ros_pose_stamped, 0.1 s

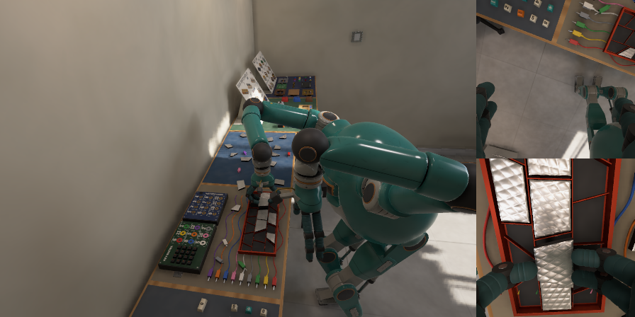R 411 -18 31, 1 0 -100, 97 -25 1, 32, tips 0 -26 130, 12 23 130, -12 23 131. L 368 378 266, 0 0 -100, 0 -100 0, 126, tips 0 75 145, 12 -74 147, -12 -74 147. Base. Camera 535 865 786, -4 -85 -52, -99 9 -8
right_pose: {position: {x: 0.4114, y: -0.0177, z: 0.0308}, orientation: {x: 0.792, y: 0.611, z: 0.003, w: 0.005}}
right_gripper: {position: 0.0323}
right_thumb: {thumb_x: 0.0000, thumb_y: -0.0264, thumb_z: 0.1297}
right_index: {index_x: 0.0115, index_y: 0.0230, index_z: 0.1305}
right_middle: {middle_x: -0.0115, middle_y: 0.0229, middle_z: 0.1307}
left_pose: {position: {x: 0.3682, y: 0.3781, z: 0.2657}, orientation: {x: 1.000, y: 0.000, z: 0.000, w: 0.000}}
left_gripper: {position: 0.1261}
left_thumb: {thumb_x: 0.0000, thumb_y: 0.0751, thumb_z: 0.1454}
left_index: {index_x: 0.0115, index_y: -0.0741, index_z: 0.1465}
left_middle: {middle_x: -0.0115, middle_y: -0.0741, middle_z: 0.1465}
base: {forward: 0.0000, left: 0.0000, turn_left: 0.000}

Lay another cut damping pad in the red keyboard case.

right_pose: {position: {x: 0.4104, y: -0.0180, z: 0.0268}, orientation: {x: 0.791, y: 0.611, z: 0.003, w: 0.005}}
right_gripper: {position: 0.0175}
right_thumb: {thumb_x: 0.0000, thumb_y: -0.0228, thumb_z: 0.1284}
right_index: {index_x: 0.0115, index_y: 0.0201, index_z: 0.1295}
right_middle: {middle_x: -0.0115, middle_y: 0.0201, middle_z: 0.1299}
left_pose: {position: {x: 0.3682, y: 0.3780, z: 0.2657}, orientation: {x: 1.000, y: 0.000, z: 0.000, w: 0.000}}
